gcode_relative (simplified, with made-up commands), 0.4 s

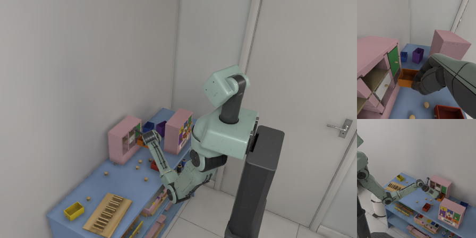R 573 -463 110, 49 -14 -86, -22 -97 3, 0, tips 20 49 148, 22 65 150, 8 54 75, -14 51 68. Base. Camera -113 918 1375, 27 -77 -57, -92 -38 8

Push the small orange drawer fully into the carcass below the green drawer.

G91 G1 X5.9 Y0.7 Z-0.3 A-0.1 B-0.7 C-1.0 S0.0
